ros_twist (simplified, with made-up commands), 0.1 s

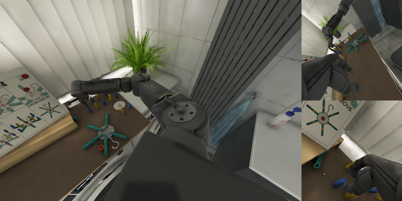R 656 -256 97, 1 0 -100, 96 -26 1, 25, tips 13 20 104, 20 58 105, 6 58 106, -8 33 55, -18 33 50. L 524 219 204, 0 -1 -100, -1 100 -1, 14, tips 12 -21 104, 12 -58 105, 6 -36 62, -8 -34 55, -18 -33 50. Base. Head -63 47. Camera 92 -71 583, 31 -61 -73, -89 -46 0

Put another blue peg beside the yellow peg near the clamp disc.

right_twist: {linear: {x: 0.001, y: -0.002, z: -0.099}, angular: {x: 0.01, y: 0.02, z: -0.07}}
right_gripper: {position: 0.025}
right_thumb: {thumb_x: 0.000, thumb_y: 0.000, thumb_z: 0.000}
right_index: {index_x: 0.000, index_y: 0.000, index_z: 0.000}
right_middle: {middle_x: 0.000, middle_y: 0.000, middle_z: 0.000}
right_ring: {ring_x: 0.000, ring_y: 0.000, ring_z: 0.000}
right_little: {little_x: 0.000, little_y: 0.000, little_z: 0.000}
left_twist: {linear: {x: 0.000, y: 0.000, z: 0.000}, angular: {x: 0.00, y: 0.00, z: 0.00}}
left_gripper: {position: 0.013}
left_thumb: {thumb_x: 0.000, thumb_y: 0.000, thumb_z: 0.000}
left_index: {index_x: 0.000, index_y: 0.000, index_z: 0.000}
left_middle: {middle_x: 0.000, middle_y: 0.000, middle_z: 0.000}
left_ring: {ring_x: 0.000, ring_y: 0.000, ring_z: 0.000}
left_little: {little_x: 0.000, little_y: 0.000, little_z: 0.000}
cmd_vel: {linear: {x: 0.000, y: 0.000}, angular: {z: 0.00}}
head: {pan: 0.00, tilt: 0.00}
